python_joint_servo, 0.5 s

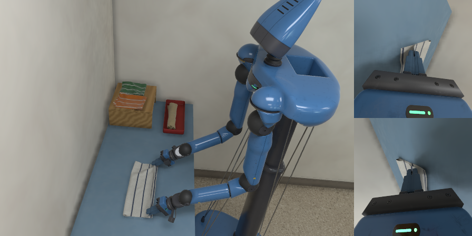R joints -21 -7 83 -35 -29 -45, 529 -111 867, 80 0 -60, -60 0 -80, 2. L joints 6 -11 86 13 -23 -106, 526 245 866, 80 0 -60, 60 0 80, 2. Torso joints 814. Base. Camera 471 1289 2245, -3 -81 -59, -100 -3 9
right.servo_j([-0.365, -0.128, 1.453, -0.616, -0.509, -0.790])
right.gripper.move(0.002)
left.servo_j([0.108, -0.184, 1.501, 0.226, -0.397, -1.844])
left.gripper.move(0.002)
torso.move(0.814)
base.move(0.000, 0.000, 0.000)

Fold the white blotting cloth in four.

right.servo_j([-0.355, -0.112, 1.468, -0.577, -0.532, -0.843])
right.gripper.move(0.035)
left.servo_j([0.105, -0.168, 1.516, 0.205, -0.427, -1.819])
left.gripper.move(0.032)
